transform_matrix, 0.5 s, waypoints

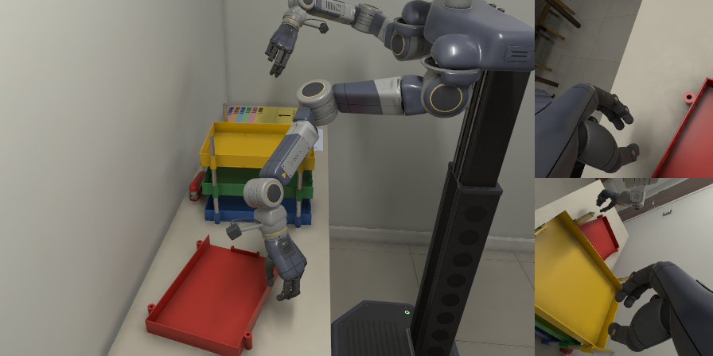R 498 -188 430, 42 6 -91, -3 100 5, 28, tips 15 25 125, 23 68 125, 6 68 125, -10 40 66, -21 39 60. L 438 442 111, 18 -15 -97, 73 -65 23, 26, tips 15 -26 125, 24 -67 126, 7 -67 125, -10 -41 66, -22 -39 60. Base. Camera 383 1202 868, 9 -85 -52, -99 -10 0
right matrix: -0.907 -0.030 0.419 0.498 -0.006 0.998 0.057 -0.188 -0.420 0.049 -0.906 0.430; gripper: 0.028; thumb: 0.015 0.025 0.125; index: 0.023 0.068 0.125; middle: 0.006 0.068 0.125; ring: -0.010 0.040 0.066; little: -0.021 0.039 0.060
left matrix: 0.662 0.728 0.175 0.438 0.749 -0.646 -0.147 0.442 0.006 0.229 -0.973 0.111; gripper: 0.026; thumb: 0.015 -0.026 0.125; index: 0.024 -0.067 0.126; middle: 0.007 -0.067 0.125; ring: -0.010 -0.041 0.066; little: -0.022 -0.039 0.060
base: 0.000 0.000 0.000

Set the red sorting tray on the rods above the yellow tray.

right matrix: -0.907 -0.030 0.419 0.498 -0.007 0.998 0.057 -0.188 -0.420 0.049 -0.906 0.430; thumb: 0.015 0.024 0.124; ring: -0.010 0.041 0.066
left matrix: 0.251 0.913 0.323 0.472 0.968 -0.236 -0.085 0.402 -0.002 0.334 -0.943 0.078; thumb: 0.015 -0.026 0.124; index: 0.024 -0.068 0.126; middle: 0.006 -0.068 0.125; little: -0.021 -0.039 0.060
